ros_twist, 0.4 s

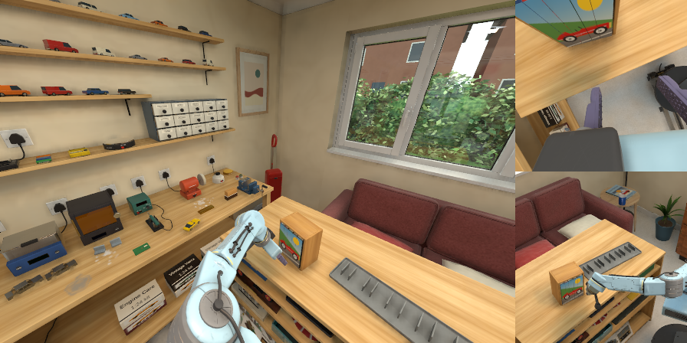R 557 368 179, 41 -29 -86, -57 -82 0, 72. Base. Camera 26 218 761, 85 33 -41, 37 -93 0

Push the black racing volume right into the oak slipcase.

finished: true
